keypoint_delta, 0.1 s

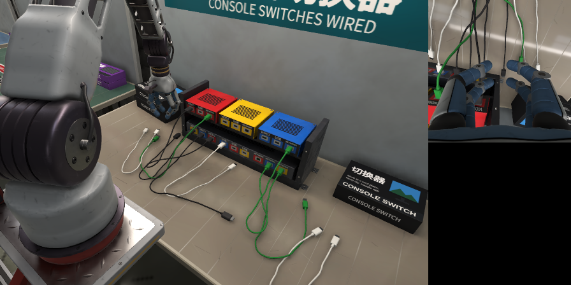R -173 501 867, 1 100 0, -92 1 39, 24, tips 19 -20 146, 18 20 147, -18 20 146, -18 -19 146. Base. Camera 1481, 1 59 80, 100 -2 0

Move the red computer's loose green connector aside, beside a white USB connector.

R456511523503501501493501501t500500500i500500500m500500501r500500500
